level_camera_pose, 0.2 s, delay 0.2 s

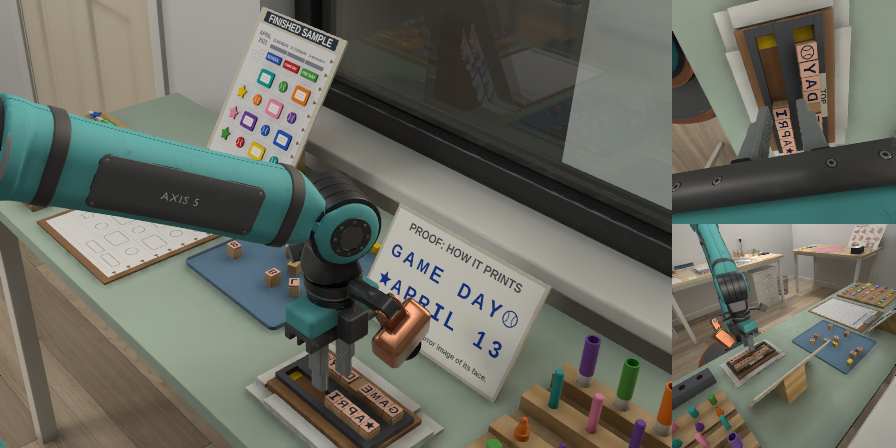R 8 727 823, 0 100 0, 73 0 69, 29. Camera 1536, 1 53 85, 100 -2 0
R502682456500600500573500569029

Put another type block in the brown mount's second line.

R497677477504600497551500586029
